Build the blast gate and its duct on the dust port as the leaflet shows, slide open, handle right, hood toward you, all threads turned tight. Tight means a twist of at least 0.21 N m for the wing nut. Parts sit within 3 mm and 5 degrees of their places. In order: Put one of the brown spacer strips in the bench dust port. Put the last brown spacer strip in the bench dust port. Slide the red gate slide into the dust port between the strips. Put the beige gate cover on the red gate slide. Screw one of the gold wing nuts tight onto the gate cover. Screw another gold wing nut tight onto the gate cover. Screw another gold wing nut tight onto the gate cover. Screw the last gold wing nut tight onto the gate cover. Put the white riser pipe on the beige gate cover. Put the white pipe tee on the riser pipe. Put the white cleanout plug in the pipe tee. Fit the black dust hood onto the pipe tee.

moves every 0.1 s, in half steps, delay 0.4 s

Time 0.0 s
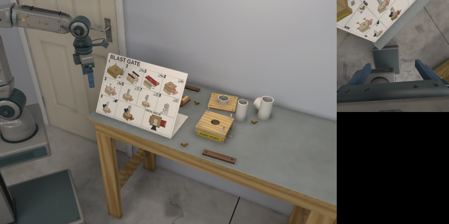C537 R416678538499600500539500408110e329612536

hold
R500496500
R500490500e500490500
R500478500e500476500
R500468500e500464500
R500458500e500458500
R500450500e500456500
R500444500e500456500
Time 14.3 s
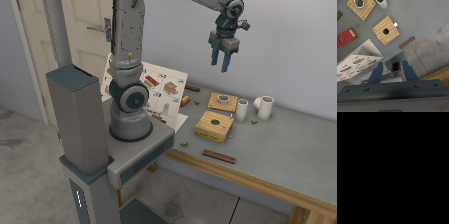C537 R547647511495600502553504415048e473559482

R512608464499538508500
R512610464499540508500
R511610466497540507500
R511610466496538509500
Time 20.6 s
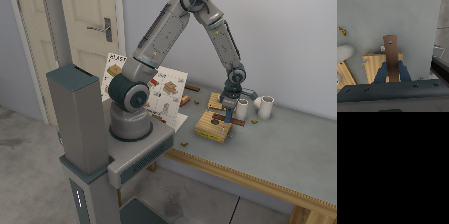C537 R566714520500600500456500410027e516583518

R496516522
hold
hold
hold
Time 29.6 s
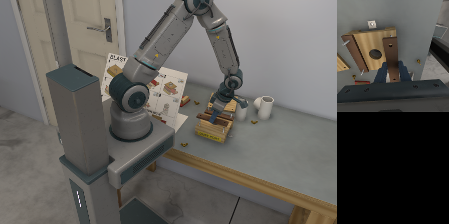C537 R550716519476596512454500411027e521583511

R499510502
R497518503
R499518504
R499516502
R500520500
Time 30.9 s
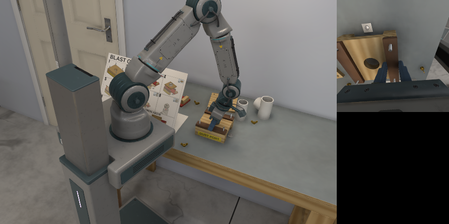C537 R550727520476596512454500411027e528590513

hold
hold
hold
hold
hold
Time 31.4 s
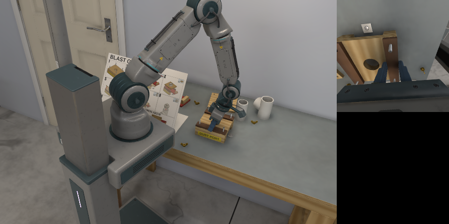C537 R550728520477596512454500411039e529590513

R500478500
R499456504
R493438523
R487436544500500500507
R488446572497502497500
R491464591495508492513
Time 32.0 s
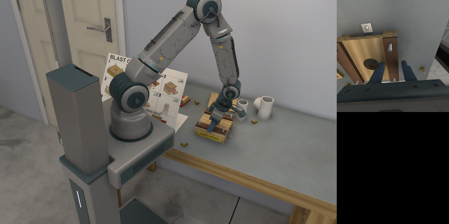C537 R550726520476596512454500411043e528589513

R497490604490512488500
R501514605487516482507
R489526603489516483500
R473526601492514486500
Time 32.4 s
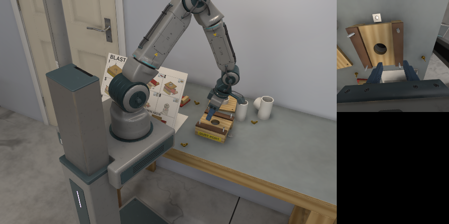C537 R548714528478597512453500412050e517581515

R458522595493510489500
R447518593495506492500
R442514591497504492500
R439514588498504493500
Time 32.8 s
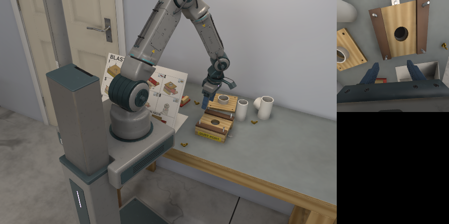C537 R547715550489599505444498417070e507584530

R440516586498506495500
R444518581498506495500
R458524559
R476530534
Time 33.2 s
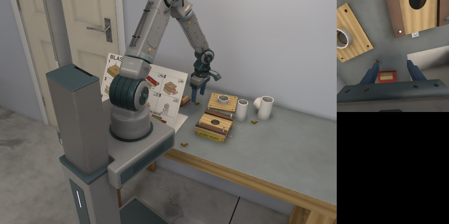C537 R537719569496600501440499420070e495589543

R493522512
R499508504501500498500
hold
R498498499500500500500
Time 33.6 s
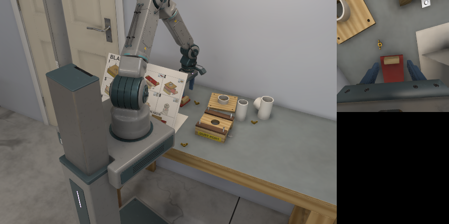C537 R526723586500600500437500422070e484594552

hold
hold
R503520499
R504538500
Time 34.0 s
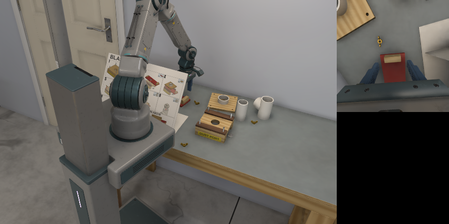C537 R525725587500600500437500423070e484597554

R504546500
R502542501
R500536500
R500532500
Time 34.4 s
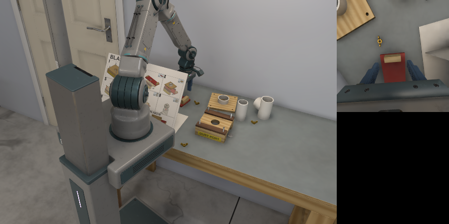C537 R525726587500600500437500423070e484597555

R500518500
hold
hold
R500500500500500500468
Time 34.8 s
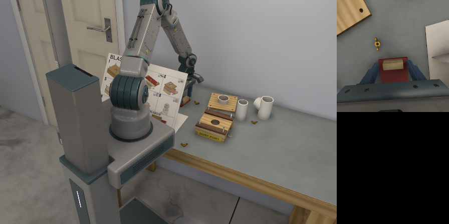C537 R526735587500600500437500423070e488603558

R500500500
hold
hold
hold
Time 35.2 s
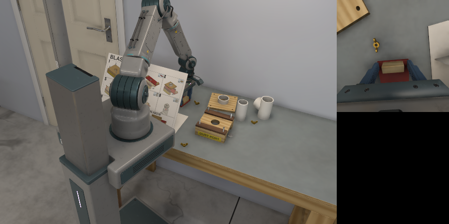C537 R526738587500600500437500423070e488605559

hold
R505476493
R515450484500498500500
R533434463500496500500e503452465
R550430442499496502500e517448455
R560430433501496503500e525446445
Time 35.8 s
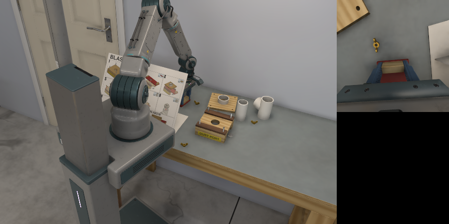C537 R526738587500600500437500423049e488605559

R563428430500494500500e526448443
R564434426500494500500e528454444
R565442424500494500500
R572456418500494500500
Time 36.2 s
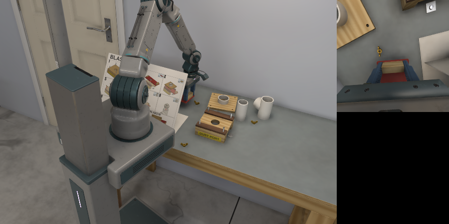C537 R532726580500600500439500421049e489596552

R575468415500494500500
R576482413499494502500
R576494413500494500500
R576500411500492500500
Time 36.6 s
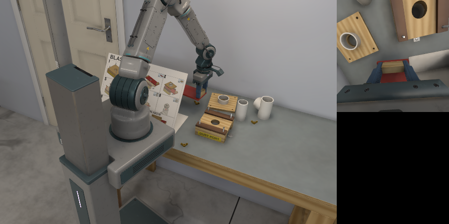C537 R545713565500600500442500418049e495586540

R576502411500492500500
R576506413500494500500
R575514415500494500500
R572530418500494500500
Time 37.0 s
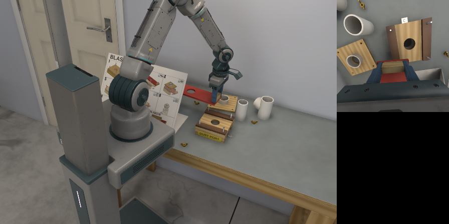C537 R560708547500600500446500416049e505583531

R562546425500494500500
R546552447
R527544469502498501500
R511526487
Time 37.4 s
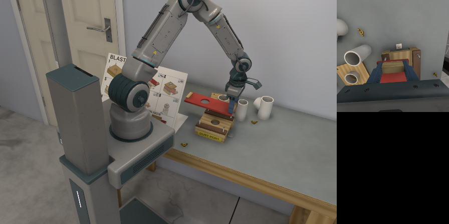C537 R576710529499600500451500413049e517586523

hold
hold
hold
hold
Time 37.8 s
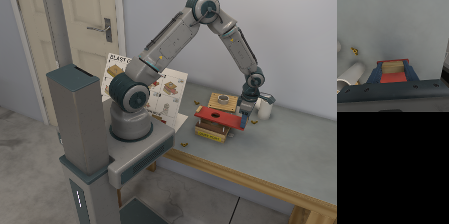C537 R586720517499600500453500412049e529594518

R497508501502500505500
R497518501503500508500
R500522500
R500518500501500503500
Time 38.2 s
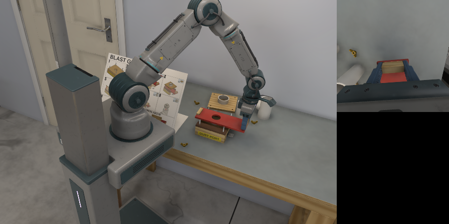C537 R586721516499600500453500412049e530595518

R497514501
R500508500501500498500
R500504500500500496500
R500500500498500495500
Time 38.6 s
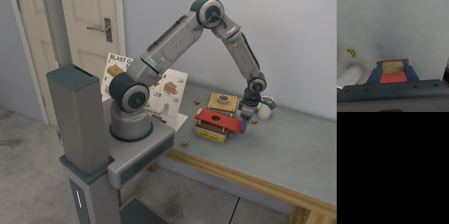C537 R586723517496600502453500411049e533597517

R499498502497500497500
hold
hold
hold
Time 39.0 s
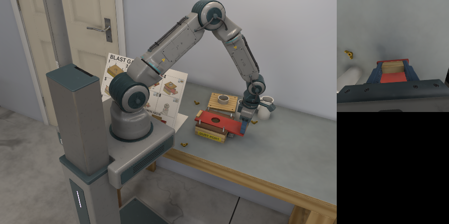C537 R586726517497600502453500411049e533598517

R498500499500500500516
hold
hold
hold
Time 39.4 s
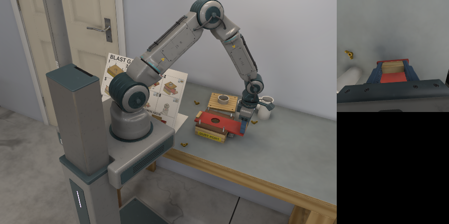C537 R586726517499600500454500411049e532598519

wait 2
R500480500
R500458504
R498442523500498500500
R492440544500496500503
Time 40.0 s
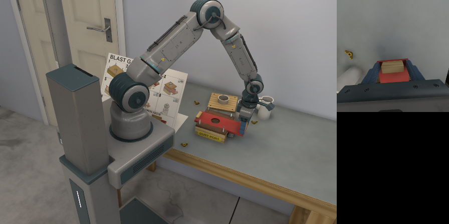C537 R586726517499600500454500411065e532598519

R489444569500494500500
R487450585500494500507
R487468598500494500500
R484490603500494500505
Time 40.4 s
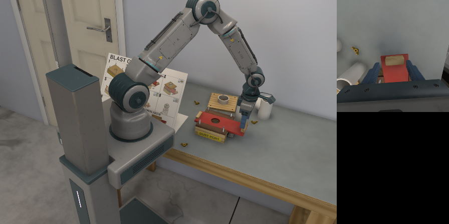C537 R585717520499600500454500411065e529594519

R484510605500492500500
R484520603500492500500
R485526601500492500500
R485528601500494500500
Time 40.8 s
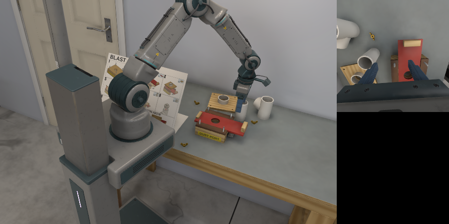C537 R583709535500600500457500409075e520590525

R485530601501494498500
R483530601501492498500
R484530599502492501500
R487530591502494501500
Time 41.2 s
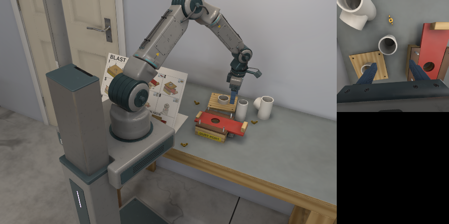C537 R580713559499600500463499407080e518596535

R490534565
R495534537501498498500
R497522514
hold
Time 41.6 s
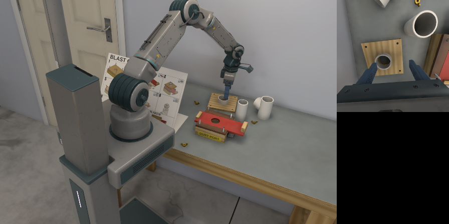C537 R577719580499600500468500405080e516606545

R500500500
hold
R503504499
R503518499499498502500
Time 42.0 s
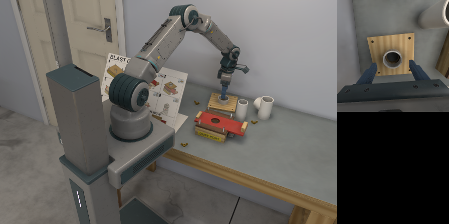C537 R576725587500600500469500405080e516613550

R500534500
R500544500
R500542500
R500538500
R500532500
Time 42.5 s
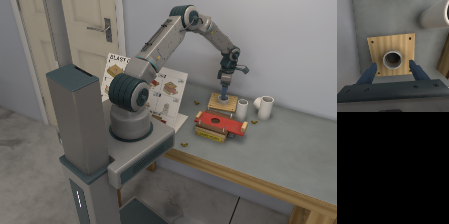C537 R576726587500600500470500405080e516614550

R500518500
hold
hold
R500500500500500500466
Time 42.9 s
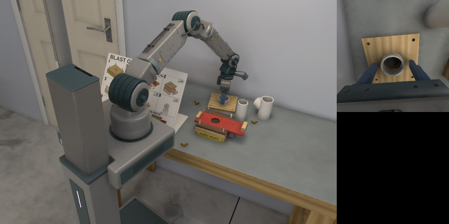C537 R576735587499600499470499405080e519620552

hold
hold
hold
hold
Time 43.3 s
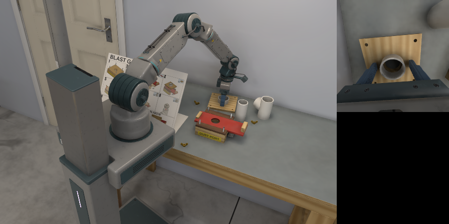C537 R576737587499600500470499405080e519622552

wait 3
R497474497
R493448491500502500500
R480420480500504500500e466432487
R467408468500506500500
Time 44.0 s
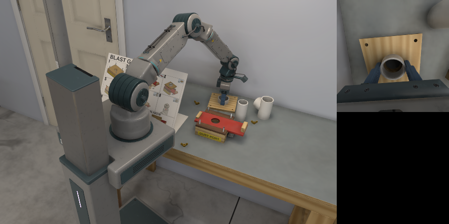C537 R576737587499600499470499405057e519622552

R460400465500508500500
R459400461500510500500
R460402459499510502500
R462406454499508502500
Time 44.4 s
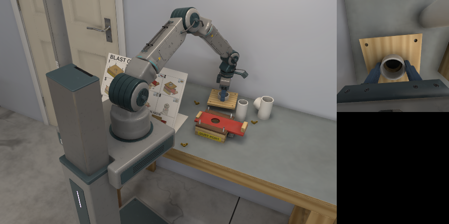C537 R574728585499600500469499405057e516614551

R467424434498508499500
R475452414498508499500
R487492399499508502500
R499524395499506502500
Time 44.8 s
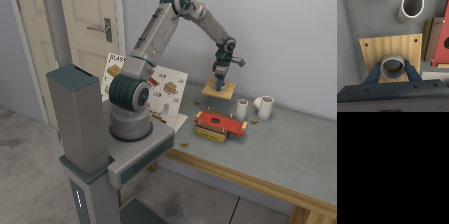C537 R566708577500600500462500407057e506595543

R506542395
R507544398500504500500
R508546398
R508546405500504500500
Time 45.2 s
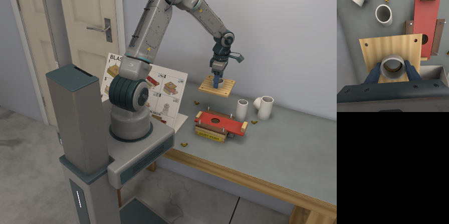C537 R560698561500600500457500410057e500582533

R505544429
R502538456
R501522481
R500508494
